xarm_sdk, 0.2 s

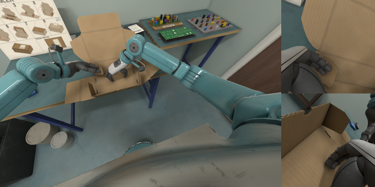R 558 -18 798, 18 1 -98, 3 100 2, 58, tips 14 10 124, 20 82 125, 4 85 125. L 600 77 859, -2 -85 -52, -88 -23 42, 61, tips 15 -8 125, 22 -84 126, 4 -85 125. Base. Camera 185 -22 1219, 48 -17 -86, -33 -94 0
right.set_servo_cartesian([557.9, -18.2, 797.8, 178.9, 10.5, 178.2])
right.set_gripper_position(516)
right.move_thumb(13.7, 10.3, 123.9)
right.move_index(20.1, 82.3, 125.2)
right.move_middle(3.9, 84.8, 125.1)
left.set_servo_cartesian([600.1, 76.6, 859.0, 140.8, -48.0, -43.9])
left.set_gripper_position(540)
left.move_thumb(15.3, -8.5, 124.8)
left.move_index(21.6, -83.6, 125.9)
left.move_middle(4.5, -85.4, 125.3)
base.move(0.0, 0.0, 0.0)

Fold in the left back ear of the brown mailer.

right.set_servo_cartesian([558.0, -20.5, 785.5, 179.4, 10.0, 178.3])
right.set_gripper_position(538)
right.move_thumb(14.8, 9.2, 124.2)
right.move_index(21.5, 85.1, 124.8)
right.move_middle(3.9, 84.5, 125.2)
left.set_servo_cartesian([613.0, 53.9, 849.4, 149.1, -53.6, -39.8])
left.set_gripper_position(542)
left.move_thumb(15.6, -8.4, 124.8)
left.move_index(21.8, -83.7, 126.1)
left.move_middle(4.5, -85.3, 125.3)
base.move(0.0, 0.1, 0.0)
